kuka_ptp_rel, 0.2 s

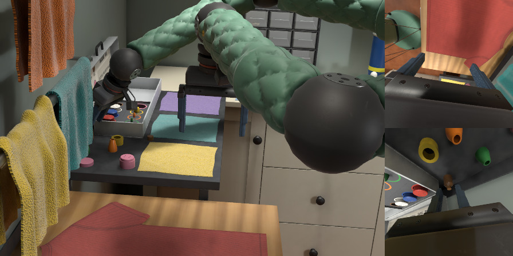R joints 97 40 -116 86 65 -59 80, 979 -305 67, 46 -19 -87, 37 93 0, 31. L joints 99 50 -93 125 97 -90 -15, 620 162 252, 0 0 -100, 100 0 0, 110. Torso joints 679. Base. Camera 562 1331 708, 8 -93 -37, -99 -10 4

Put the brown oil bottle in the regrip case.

R: PTP_REL {A1 -0.35, A2 -0.21, A3 0.08, A4 -0.57, A5 -0.03, A6 0.24, A7 -0.21}
